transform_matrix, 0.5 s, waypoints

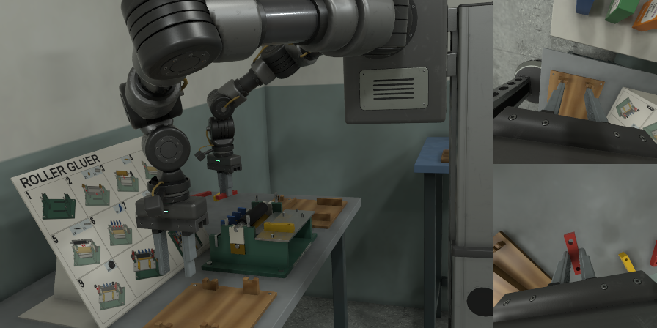R 597 -427 61, 0 -1 -100, 90 -44 1, 17. L 390 399 162, 0 0 -100, 100 -9 0, 38. Base. Camera -8 1212 527, 30 -93 -21, -95 -29 -7
right matrix: 0.438 0.899 0.003 0.597 0.899 -0.438 -0.006 -0.427 -0.004 0.006 -1.000 0.061; gripper: 0.017
left matrix: 0.086 0.996 0.000 0.390 0.996 -0.086 0.005 0.399 0.005 -0.001 -1.000 0.162; gripper: 0.038
base: 0.000 0.000 0.000

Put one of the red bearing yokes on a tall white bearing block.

right matrix: 0.780 0.626 0.002 0.528 0.626 -0.780 0.002 -0.264 0.003 -0.001 -1.000 0.124; gripper: 0.008
left matrix: 0.086 0.996 0.000 0.390 0.996 -0.086 0.005 0.399 0.005 0.000 -1.000 0.162
